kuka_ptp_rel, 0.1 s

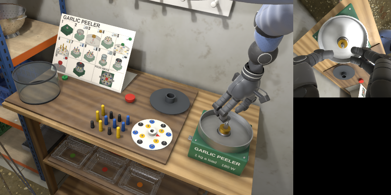R joints 97 53 -124 87 -57 8 -39, 801 -479 183, 3 9 -100, -96 26 -1, 44, tips 0 -34 158, 15 32 160, -15 32 160. Torso joints 914. Camera 114 -702 752, 57 53 -63, 72 -69 7

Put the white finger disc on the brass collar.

GRIP(61.9)
SET_thumb({thumb_x 0.0, thumb_y -12.0, thumb_z 10.0})
SET_index({index_x 0.0, index_y 12.0, index_z 10.0})
SET_middle({middle_x 0.0, middle_y 13.0, middle_z 10.0})
